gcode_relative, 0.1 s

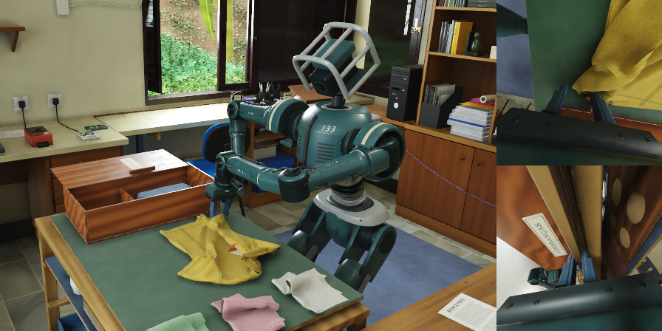R 285 -351 19, 87 49 -3, -3 0 -100, 12. L 378 -178 49, 0 -20 -98, 100 0 0, 44. Base. Camera 1235 1148 764, -56 -76 -32, -81 58 3

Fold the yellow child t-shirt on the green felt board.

T1 G91 G1 X0.0 Y0.0 Z0.0 A0.0 B0.0 C0.0 S6.3
T2 G91 G1 X-0.1 Y0.0 Z-2.5
